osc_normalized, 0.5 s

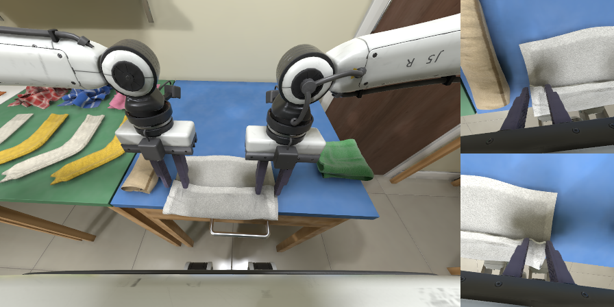R 317 -92 827, -14 1 -99, -5 -100 0, 35. L 335 135 828, -14 1 -99, -5 -100 0, 34. Base. Head 0 52. Camera 145 0 1180, 62 0 -78, 0 -100 0

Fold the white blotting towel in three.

[0.040, -0.007, 0.062, 0.016, 0.069, 0.000, 0.45, 0.040, 0.003, 0.062, 0.000, 0.083, -0.001, 0.46, 0.000, 0.000, 0.000, 0.000, 0.000]
